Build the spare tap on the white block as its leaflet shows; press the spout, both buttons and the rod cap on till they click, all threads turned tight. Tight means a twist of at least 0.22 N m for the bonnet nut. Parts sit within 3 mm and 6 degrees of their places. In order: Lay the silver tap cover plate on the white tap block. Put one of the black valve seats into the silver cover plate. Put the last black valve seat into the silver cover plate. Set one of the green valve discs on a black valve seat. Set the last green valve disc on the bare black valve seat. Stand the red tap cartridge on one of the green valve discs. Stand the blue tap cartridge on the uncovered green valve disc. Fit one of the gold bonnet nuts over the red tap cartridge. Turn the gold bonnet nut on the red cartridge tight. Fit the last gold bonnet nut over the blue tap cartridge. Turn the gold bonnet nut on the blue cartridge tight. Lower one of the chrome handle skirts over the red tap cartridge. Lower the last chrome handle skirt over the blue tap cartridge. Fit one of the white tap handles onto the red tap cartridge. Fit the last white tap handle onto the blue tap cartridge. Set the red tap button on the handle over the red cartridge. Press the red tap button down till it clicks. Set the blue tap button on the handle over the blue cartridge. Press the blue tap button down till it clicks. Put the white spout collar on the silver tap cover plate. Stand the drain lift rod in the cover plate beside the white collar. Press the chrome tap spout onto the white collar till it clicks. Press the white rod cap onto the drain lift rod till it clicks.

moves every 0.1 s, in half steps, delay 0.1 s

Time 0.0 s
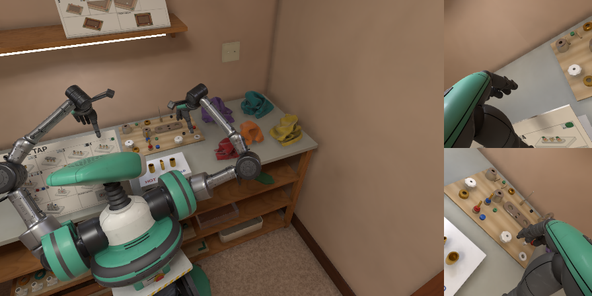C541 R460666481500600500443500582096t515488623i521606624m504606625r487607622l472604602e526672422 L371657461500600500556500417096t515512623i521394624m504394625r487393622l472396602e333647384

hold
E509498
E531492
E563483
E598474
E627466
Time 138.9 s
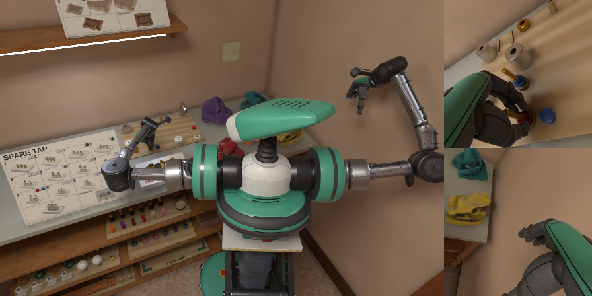C541 R632633471500600500502500600096t515488623i521606624m504606625r487607622l472604602e661641391 L406720511500600500561500421013t515467625i524439625m506438625r490460566l479461559e409667406

Lt500501500i500505500
Li500505500m500499499
Li500505500
Li500505500
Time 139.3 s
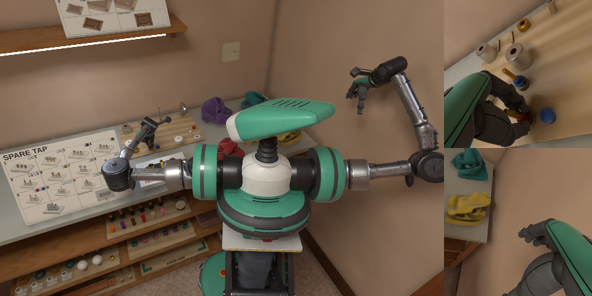C541 R632633471500600500502500600096t515488623i521606624m504606625r487607622l472604602e661641391 L406720511500600500561500421011t515467625i524445625m507438625r490460566l479461559e409667406

Lt500496499i499501500m500501500
Lt501491498i499502499m500504499r500500498l500499499
Lt501492498r500500497l501500497
Lt501493498
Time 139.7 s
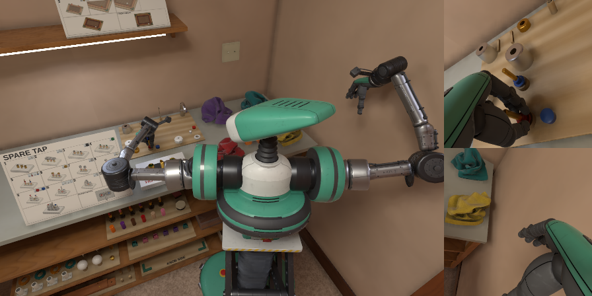C541 R632633471500600500502500600096t515488623i521606624m504606625r487607622l472604602e661641391 L406720511500600500561500421009t515465624i524446626m506437625r490460565l479461559e409667406

Lt501493498i499504499r500500497l501500497
Lt501492497i499504498m500505498r500500497l500500497
L500498500
L500496500t501491498i499505498m499506498r500500497l500500498
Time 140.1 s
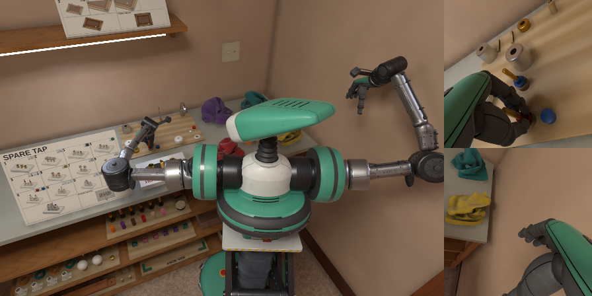C541 R632633471500600500502500600096t515488623i521606624m504606625r487607622l472604602e661641391 L406720511500600500561500421008t515464624i524445626m507437626r490460561l479461555e409667406

L501488499l500499498
L501480499t501492498r500499497
L501472496500502500500e503508494
L501464490500506500500t501491497i498505498m500506498l500499499
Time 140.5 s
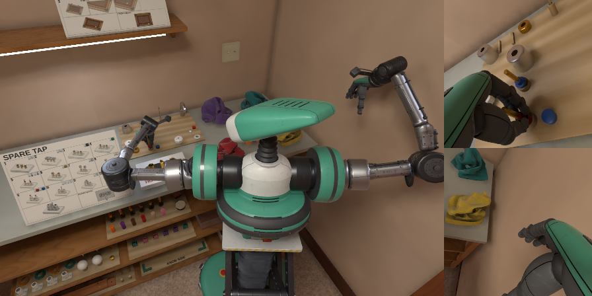C541 R632633471500600500502500600096t515488623i521606624m504606625r487607622l472604602e661641391 L406717511500600500561500421005t515462624i524446625m506438625r491459558l479460553e409667405

L505462480500510500500t500493498i499502499r499499499l500499499
L509466463499514499500r499499499l500499499
L514472445499518499500l500499499
L517472434500520500500r500499499
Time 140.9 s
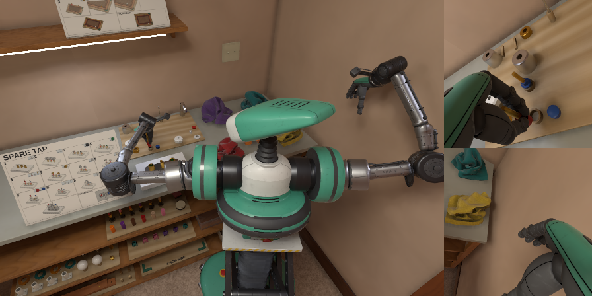C541 R632633471500600500502500600096t515488623i521606624m504606625r487607622l472604602e661641391 L407711507500600500556500417004t515462624i523448624m506438626r490458557l478459552e409669401

L519468425500522500500t500491497e518538427
L521466417500524500500t500490496i499503499m500507497r500499499
L524466408500526497500t500489496m500508497
L525468401499528499500
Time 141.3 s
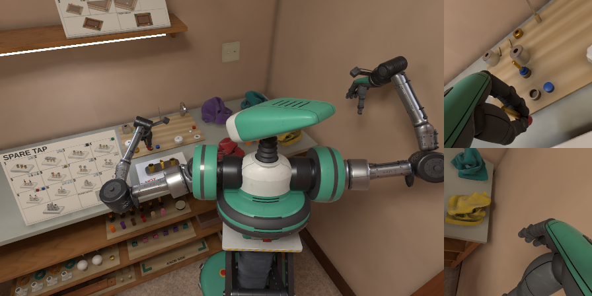C541 R632633471500600500502500600096t515488623i521606624m504606625r487607622l472604602e661641391 L411705492499600500543501410004t515462624i523448624m506438626r490458556l478458551e413676386

L525470404499528499500e543542426
L523474413499526499500
L519480428499522499500
L514486443499516499500
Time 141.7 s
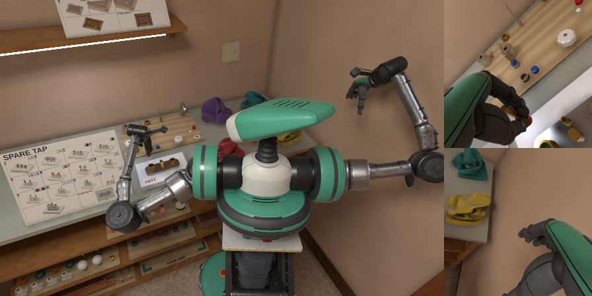C541 R632633471500600500502500600096t515488623i521606624m504606625r487607622l472604602e661641391 L416698471500600501524501403004t515461624i523448625m506438626r490457556l478458551e423685368

L511494461499512499500
L506504478499508499500
L501508493t500493498i500501500m500506497
hold
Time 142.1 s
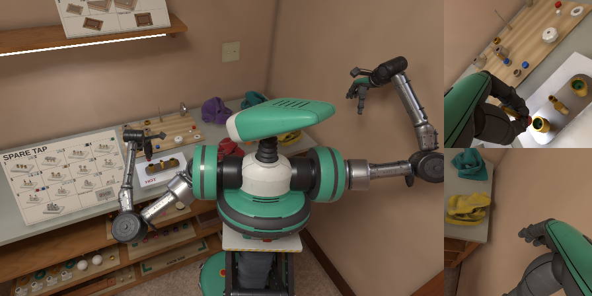C541 R632633471500600500502500600096t515488623i521606624m504606625r487607622l472604602e661641391 L418698464500600500516500401004t515461624i523448625m506438626r490457556l478458551e427687364

hold
hold
L503508497507500501500e516518488
L505514494514500502500e533532476
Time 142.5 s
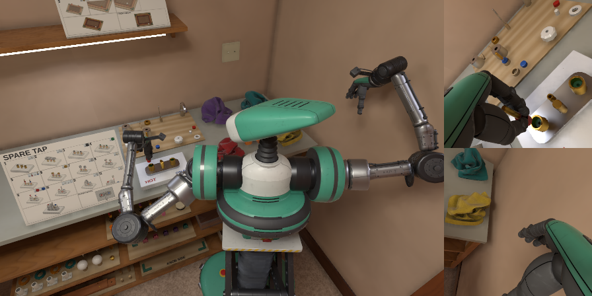C541 R632633471500600500502500600096t515488623i521606624m504606625r487607622l472604602e661641391 L418698464500600500516500401004t515462624i524448625m506438625r490457556l478458551e427688363

L508522494516500501500
L507524495511500502500
L504526498
L500526500
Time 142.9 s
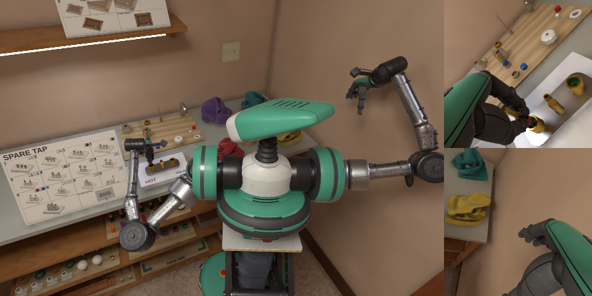C541 R632633471500600500502500600096t515488623i521606624m504606625r487607622l472604602e661641391 L419703463498600510516510402004t515462624i524448625m506438625r490457556l478458551e434692358

L499526501e506474478
L499526499e504442466
L500522497t499492497e503444470
L499518499t499490497m500507498e501464484
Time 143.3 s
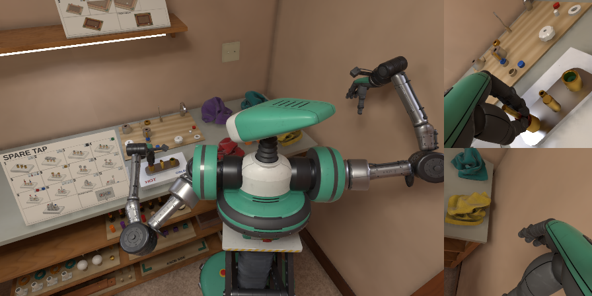C541 R632633471500600500502500600096t515488623i521606624m504606625r487607622l472604602e661641391 L419707463498599510516510402004t514462624i524448625m506438625r490457556l478458551e435684354

Lt500490496m500508497
Lt500489496i499502499
hold
hold
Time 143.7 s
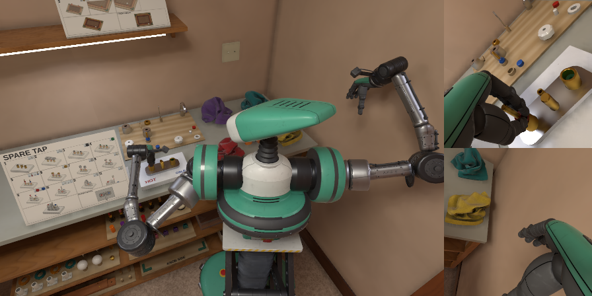C541 R632633471500600500502500600096t515488623i521606624m504606625r487607622l472604602e661641391 L419708463498599510516511402004t514461623i523448625m506438625r490457556l478458551e435683353

Lt500495498i500501500m500504499
L499506499t501500500i501500500m500501500
L499504499499500499500t500501500i500499500m500499500
L500496500t500502500i500498500m500498500
L500482500t500502500i500497500m500497500
L500464500t500503500i500496500m500497500
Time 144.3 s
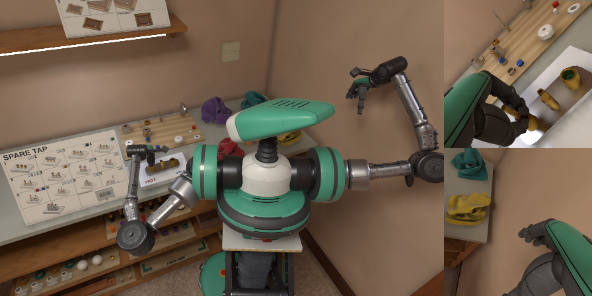C541 R632633471500600500502500600096t515488623i521606624m504606625r487607622l472604602e661641391 L419707463499600510516510402008t514464624i524447625m506435625r490457556l478458551e434682353

L499446499t500509500i500486500m500492500r500500503l501502502
L499434501500498500500t500510501m500494500r500501504l501503503e478492518
L496432510500488500500t501508501i500489501m500497500r500502507l500502505e467488530
L494440522497474500500m500502500
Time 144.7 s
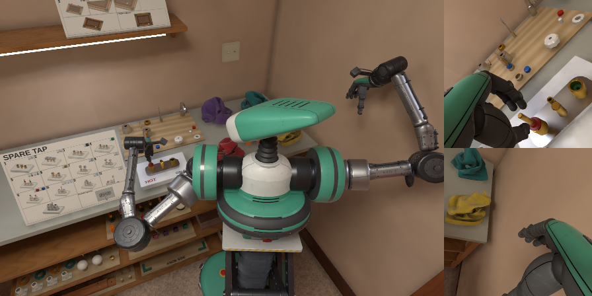C541 R632633471500600500502500600096t515488623i521606624m504606625r487607622l472604602e661641391 L418695464498599510519510402027t514473624i524433625m506429625r490458560l479461554e430680357

L487466545496466499500r500500504l500500502
L482490565497464500500t500501500r500500502l501500502
L477506576497464500500r500500502
L477512576499462499500e450468582
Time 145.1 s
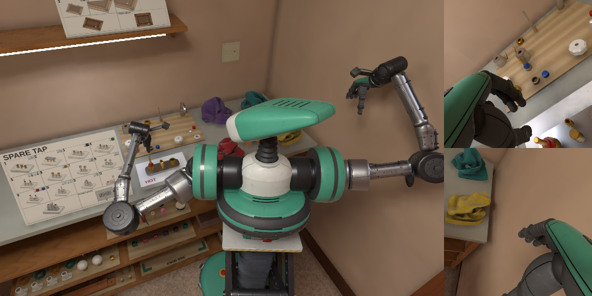C541 R632633471500600500502500600096t515488623i521606624m504606625r487607622l472604602e661641391 L416690473497600507539508408028t515474625i524432626m506431625r490459564l479461557e422674365

L477512576499462499500r500500502l500500502e455476589
L475512575497462500500r500501501
L475512575497464500500
L475516575499464499500
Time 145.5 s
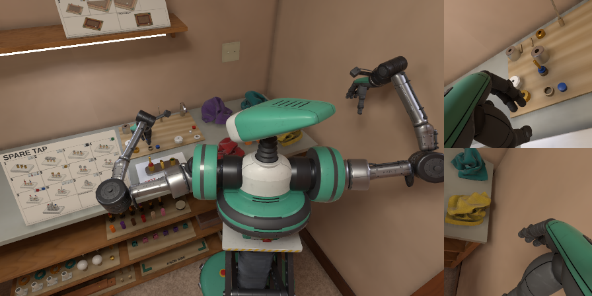C541 R632633471500600500502500600096t515488623i521606624m504606625r487607622l472604602e661641391 L410693490497600504564505423028t515475624i524432626m506431625r490460566l479461559e411666387

L475518575499462499500
L477518573497462500500
L477520573497464500500
L477520573500464500500
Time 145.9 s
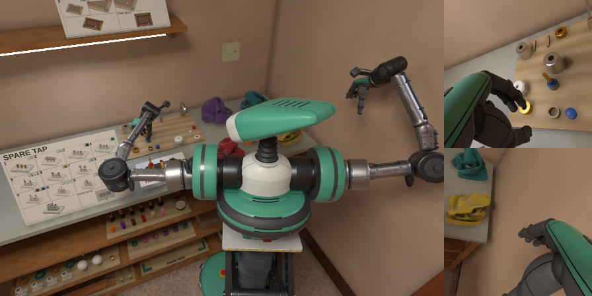C541 R632633471500600500502500600096t515488623i521606624m504606625r487607622l472604602e661641391 L406697505498600501582502442028t515475624i524432626m506431625r490460566l479461559e409663407

L477522573500462500500
L478520572499464499500
L480518563499468499500
L483516555501472499500
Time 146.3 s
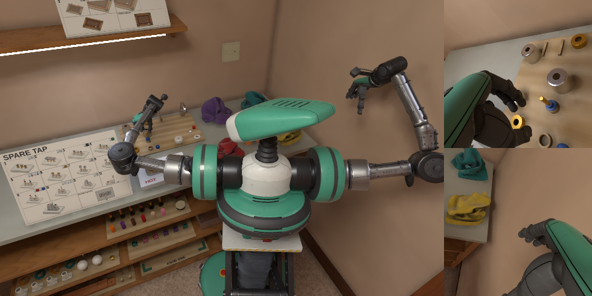C541 R632633471500600500502500600096t515488623i521606624m504606625r487607622l472604602e661641391 L402701520499600500593501464028t515475624i524432626m506431625r490460566l479461559e411662426

L485514543501478499500
L489514530500482500500
L494512516500488500500
L497510506501492501500
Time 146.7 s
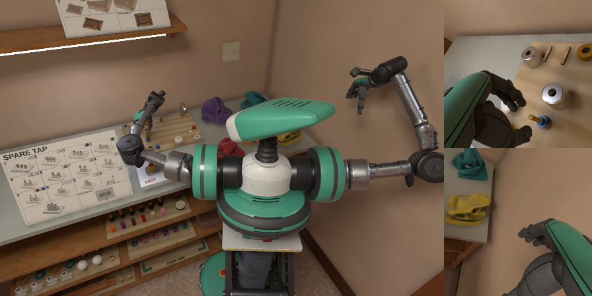C541 R632633471500600500502500600096t515488623i521606624m504606625r487607622l472604602e661641391 L399704527500600500597500477028t515475624i524432626m506431625r490460566l479461559e415663435

L499506501
hold
hold
hold
L501506501
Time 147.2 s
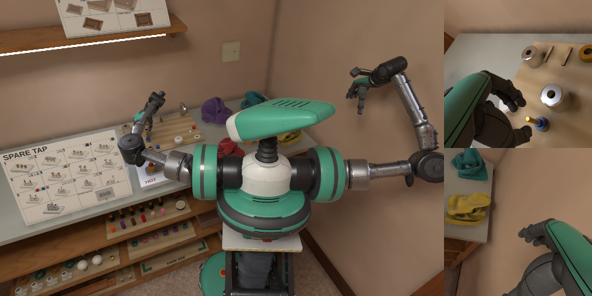C541 R632633471500600500502500600096t515488623i521606624m504606625r487607622l472604602e661641391 L399705527500600501598500479028t515475624i524432626m506431625r490460566l479461559e415663435

L501516501499500499500
L501528501
L500538500
L499542501e500502500
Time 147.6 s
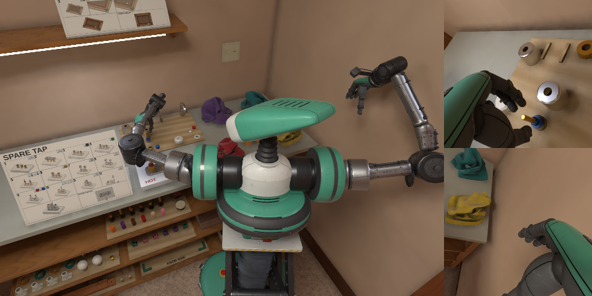C541 R632633471500600500502500600096t515488623i521606624m504606625r487607622l472604602e661641391 L399710527500600500598500479028t515475624i524432626m506431625r490460566l479461559e415664436

L499544499
L500536500
L499528499
L500518500
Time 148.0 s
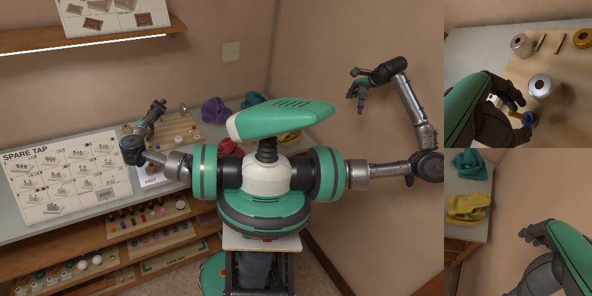C541 R632633471500600500502500600096t515488623i521606624m504606625r487607622l472604602e661641391 L399718527500600500598500479028t515475624i524432626m506431625r490460566l479461559e415665436

L500512500
hold
hold
hold
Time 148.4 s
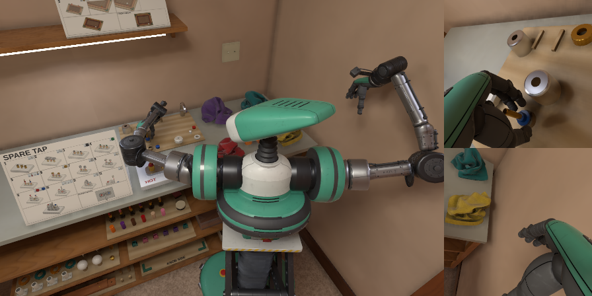C541 R632633471500600500502500600096t515488623i521606624m504606625r487607622l472604602e661641391 L399720527500600500598500479028t515475624i524432626m506431625r490460566l479461559e415665436

hold
Lt500497500i500503500m501503500
Lt500495500i500506500m501505500
Lt500495500
Lt500495500i500506500m500505500
Lt500496500i500506500m500505500
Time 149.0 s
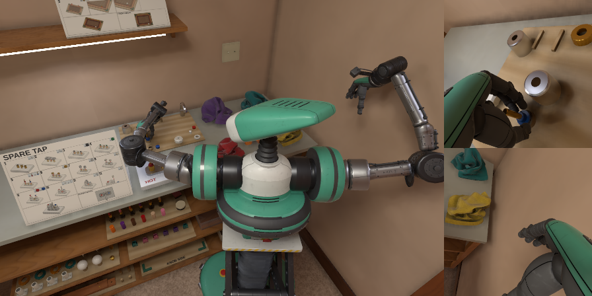C541 R632633471500600500502500600096t515488623i521606624m504606625r487607622l472604602e661641391 L399720527500600500598500479018t515469624i524438626m507436625r490460566l479461559e415665436

Lt500496500i500506500m500505500
Lt500495500i500506500m500505500
Lt500495500i500506500m500501500
Lt500500499i500506500
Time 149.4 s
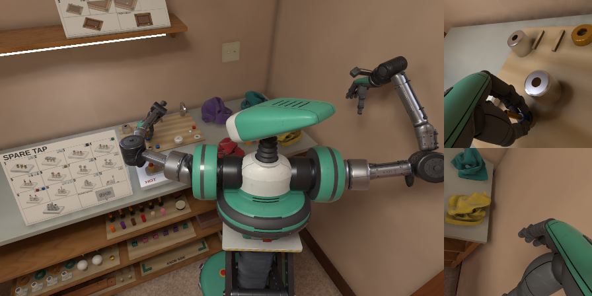C541 R632633471500600500502500600096t515488623i521606624m504606625r487607622l472604602e661641391 L399720527500600500598500479009t515466625i524444626m507440626r490460566l479461559e415665436

Lt500496499i499502499m499503499
Lt500492497i499503498m499507497r500499498l500499498
Lt501490497r500500497l501500497
Lt501490497i499504498l501499497
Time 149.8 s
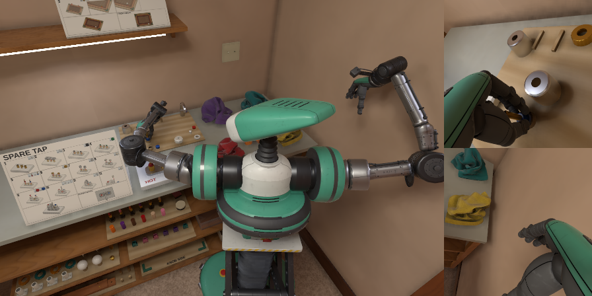C541 R632633471500600500502500600096t515488623i521606624m504606625r487607622l472604602e661641391 L399720527500600500598500479007t515464624i524446626m506441625r490459564l478461558e415665436

Lr500500497l501499498
Lm500507498r500500497l501499498
L500496500t500491498l500500498
L500492500r500500497l500500498
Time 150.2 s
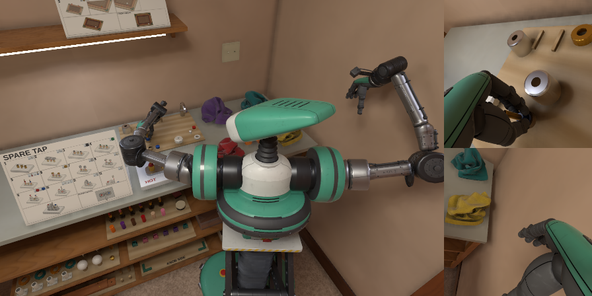C541 R632633471500600500502500600096t515488623i521606624m504606625r487607622l472604602e661641391 L399720527500600500598500479006t516464624i523447625m506441626r490460561l479460555e415665436

L500484500
L501476499500502500500r500499497l500499498
L503470494500510500500
L507468490500520500500
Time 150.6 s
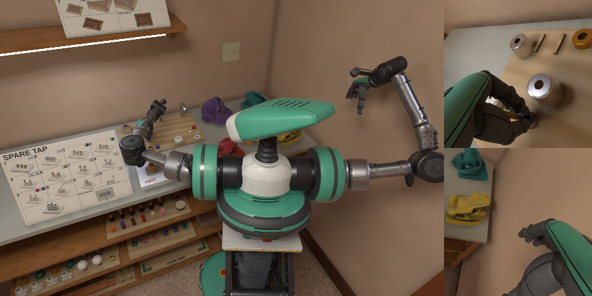C541 R632633471500600500502500600096t515488623i521606624m504606625r487607622l472604602e661641391 L400715527500600500597500476005t516464625i523447625m506441626r490459558l479459552e415665435

L516470479500528500500t499491497m500507497r499499498l500499498
L525474469500534500500
L532478459500540500500
L537480453500546500500i500502500r500498499
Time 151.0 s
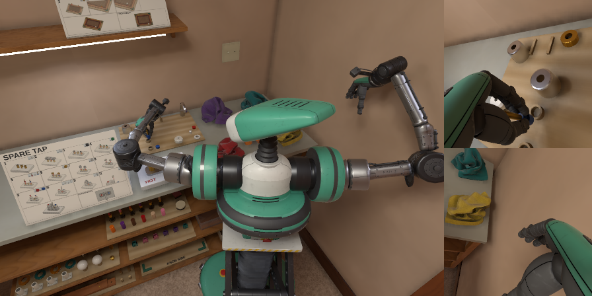C541 R632633471500600500502500600096t515488623i521606624m504606625r487607622l472604602e661641391 L404710521500600500589500455006t515464625i523447625m507441626r490458556l478458551e411664425

L544480445500552500500
L547478440499556499500t500489496i499503499m499508496
L551474435499560499500t500488496m499509496
L553472432500562497500t500487495i499503498e500504408
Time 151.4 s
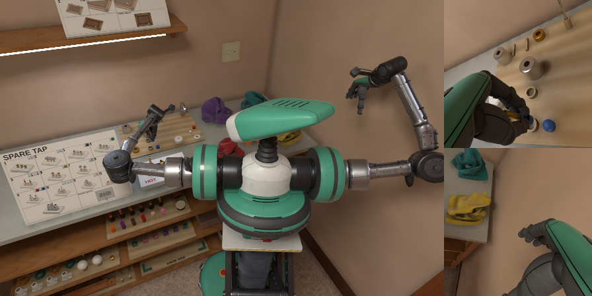C541 R632633471500600500502500600096t515488623i521606624m504606625r487607622l472604602e661641391 L412706511499600500569500428005t515464624i523447625m506441626r490457556l478458550e409663412

L555474431500564497500m500509496e505512408
L555478431500566497500
L556480429499566499500
L556482429499566499500
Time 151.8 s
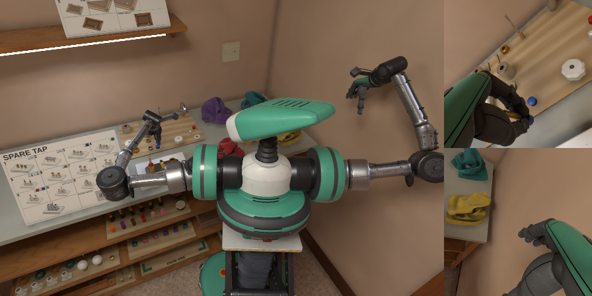C541 R632633471500600500502500600096t515488623i521606624m504606625r487607622l472604602e661641391 L423701497499600500531501405005t515464624i523447625m507441626r490457556l478458550e410665393

L556482429497566497500
L555482431500564497500e523518442
L551486438500558497500e519524455
L544488445499552499500
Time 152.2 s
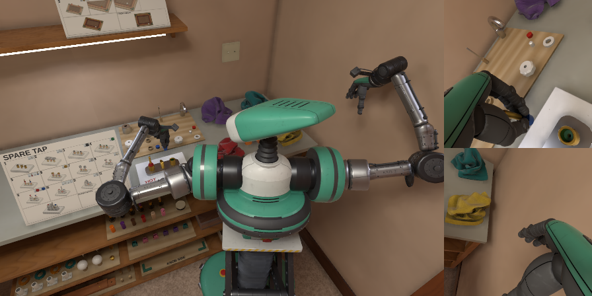C541 R632634471500600500502500600096t515488623i521606624m504606625r487607622l472604602e661641391 L435698481499600500482500402005t515464624i523447625m507441626r490457556l478458550e415669377

L533490457497542497500
L525500466497532497500
L515504481500522497500
L507508493499514499500t499490497i500501500
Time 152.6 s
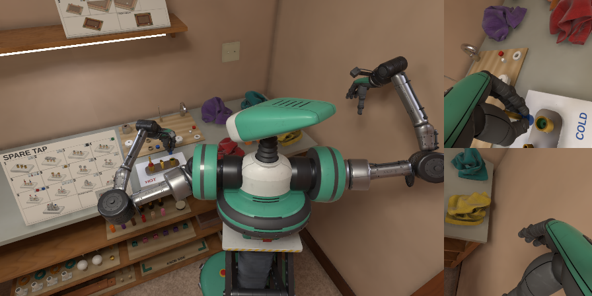C541 R632633471500600500502500600096t515488623i521606624m504606625r487607622l472604602e662641391 L441697474499600500459500409005t515464624i523447625m507441626r490457556l478458550e417671373

L501506499t499492498m499508496
hold
Li500501500
Lt499491497
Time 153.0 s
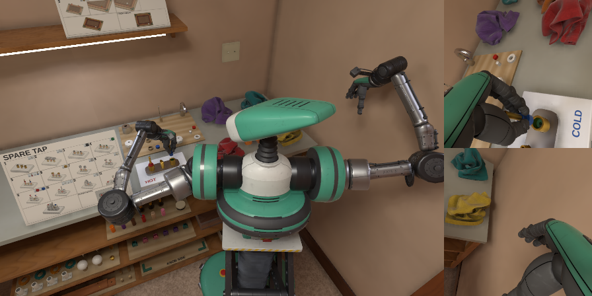C541 R632633471500600500502500600096t515488623i521606624m504606625r487607622l472604602e662641391 L441698474500600499457499410006t515464624i524447625m506441626r490457556l478458550e417671373

L501502499
L503508497499500504500
L506514497500500508500
L506520497500500508500t499490497m500508496
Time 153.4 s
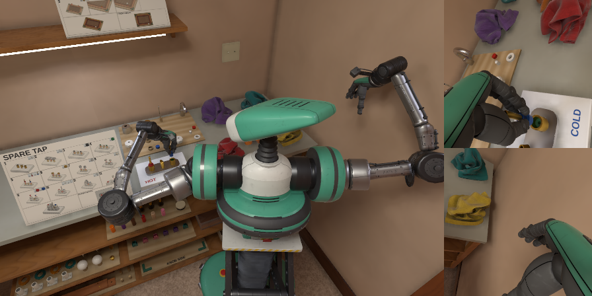C541 R632633471500600500502500600096t515488623i521606624m504606625r487607622l472604602e662641391 L441699474498600499457498410005t515464624i524447625m506441626r490457556l478458550e417670373

L506524497499500507500
L501526499
L500526500t499489496i499501499
L500526500m499509496
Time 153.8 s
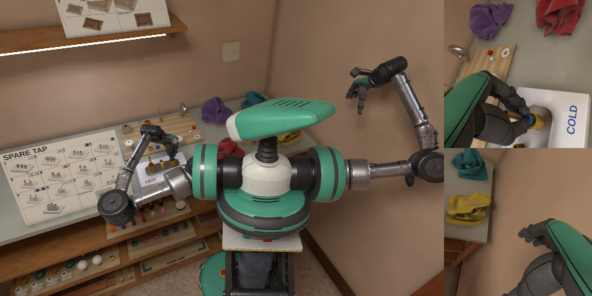C541 R632633471500600500502500600096t515488623i521606624m504606625r487607622l472604602e662641391 L442705473494600499457496410005t515464624i524447625m507441625r490457556l478458550e417669372

L500524500e503506497
L500522500t499489496
L499518499t499488496i500502500
hold
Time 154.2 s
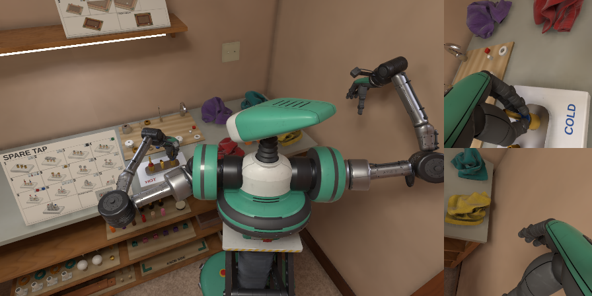C541 R632633471500600500502500600096t515488623i521606624m504606625r487607622l472604602e662641391 L442708474494600499457497410005t515464624i523447625m506441625r490457556l478458550e418670371

hold
hold
Lt500494498i500501500m500505498
L499506499t500499500i500499500m500501500
L499502499t500501500m500499500
